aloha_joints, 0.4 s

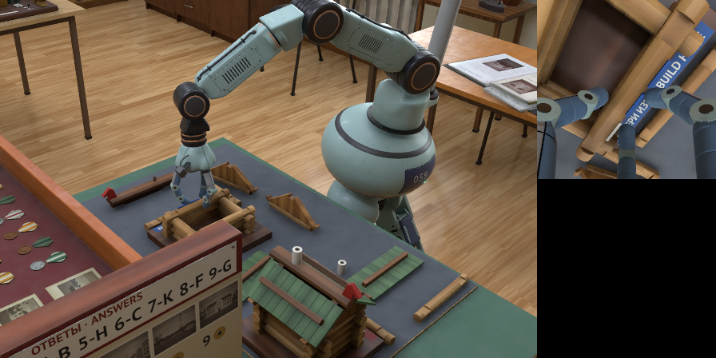R joints 106 56 70 16 56 64, -172 -619 90, 9 -4 -99, -100 -2 -9, 40, tips 0 -28 147, 24 15 146, -24 14 146. Torso joints 272. Base. Camera 888 -1419 965, -61 60 -53, 69 72 2
[1.844, 0.985, 1.227, 0.287, 0.976, 1.113, 0.28, 0.000, -0.028, 0.147, 0.024, 0.015, 0.146, -0.024, 0.014, 0.146, 0.272, 0.000, 0.000, 0.000]

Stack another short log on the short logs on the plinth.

[1.875, 0.922, 1.260, 0.250, 1.052, 1.410, 0.28, 0.000, -0.028, 0.147, 0.024, 0.014, 0.147, -0.025, 0.014, 0.146, 0.272, 0.000, 0.000, 0.000]
